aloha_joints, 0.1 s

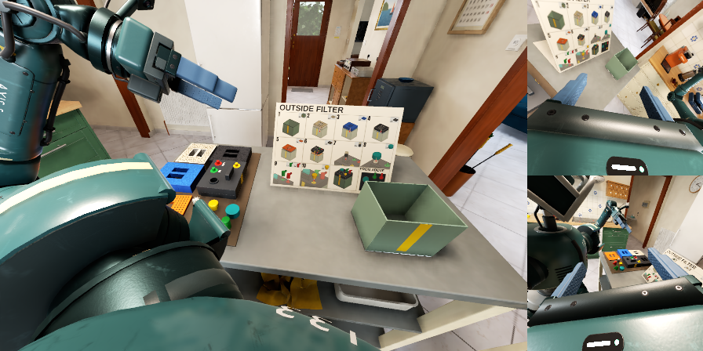R joints 58 29 -5 107 135 -89 137, 331 -126 423, -36 93 -7, 86 36 36, 110. L joints 112 123 -49 135 -46 78 24, 237 337 373, 76 -42 -50, -25 -89 37, 95. Torso joints 356. Base. Head 48 39. Camera 87 63 455, 52 58 -63, 74 -67 0
[1.960, 2.139, -0.860, 2.355, -0.802, 1.359, 0.418, 0.86, 1.018, 0.501, -0.094, 1.867, 2.353, -1.546, 2.384, 1.00, 0.356, 0.000, 0.000, 0.000, 0.836, 0.681]

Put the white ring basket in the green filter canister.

[1.905, 2.116, -0.990, 2.301, -0.909, 1.270, 0.338, 0.50, 1.018, 0.501, -0.094, 1.866, 2.353, -1.546, 2.384, 1.00, 0.356, 0.000, 0.000, 0.000, 0.836, 0.681]
